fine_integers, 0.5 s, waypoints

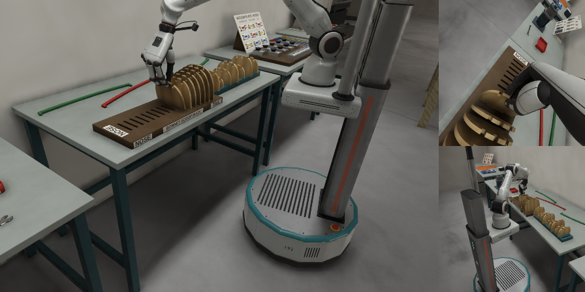R 642 381 957, -2 -28 -96, 24 93 -28, 3, tips 21 54 176, 33 78 178, 9 78 177, -15 61 79, -31 60 72. Base. Camera 26 1444 1381, 28 -81 -51, -93 -36 6
64211,38085,95660,3810,30703,-4415,273,2061,5375,17614,3334,7758,17792,878,7797,17728,-1459,6097,7927,-3126,5950,7216,0,0,0

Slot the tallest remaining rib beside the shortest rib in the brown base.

63626,36956,95723,3812,30895,-2832,53,2311,6759,17152,3232,7118,17481,833,7217,17450,-1411,6075,7963,-3061,5942,7219,-10,5,0
